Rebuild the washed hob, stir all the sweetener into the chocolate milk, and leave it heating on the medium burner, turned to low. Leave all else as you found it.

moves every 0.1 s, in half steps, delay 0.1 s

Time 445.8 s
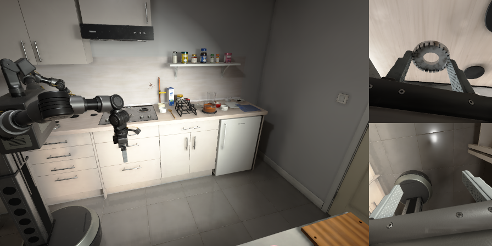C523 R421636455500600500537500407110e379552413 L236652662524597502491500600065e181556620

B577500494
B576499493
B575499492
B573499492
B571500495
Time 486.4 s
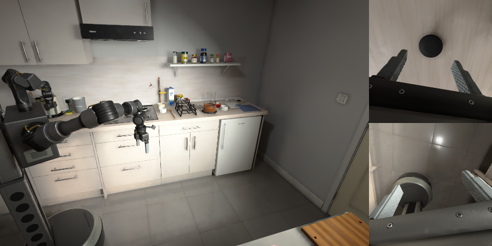C523 R430656504500600500566500425110e404572451 L182658651500600500498500600082e168557597

L501522498
hold
hold
hold
hold
L499520502
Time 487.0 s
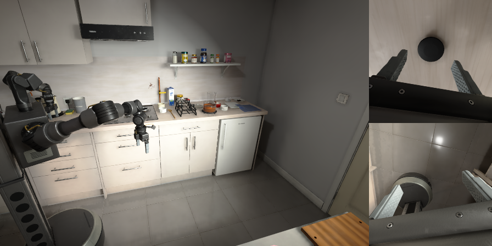C523 R430656504500600500566500425110e404572451 L183662651500600500498500600082e167560599

L500538500
L500548500
L499542502
L498536499
L498528499
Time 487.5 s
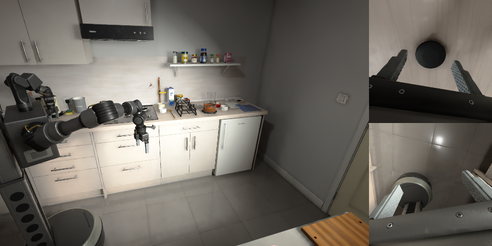C523 R430656505500600500566500425110e404572451 L182670651500600500498500600082e166565601

L501516498
L500506500
hold
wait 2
L500500500500500500460
L500500500500500500460
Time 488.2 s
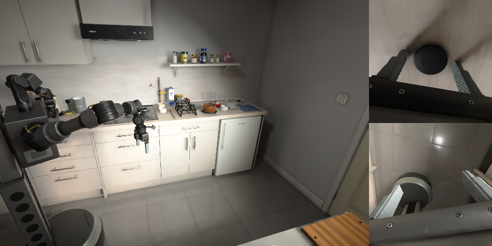C523 R430656504500600500566500425110e404572451 L182674651500600500498500600082e166567603

L500500500500500500460
L500500500500500500460
L500498500500500500460
L500498500500500500490
L500490500500500500490
L498474499500500500490
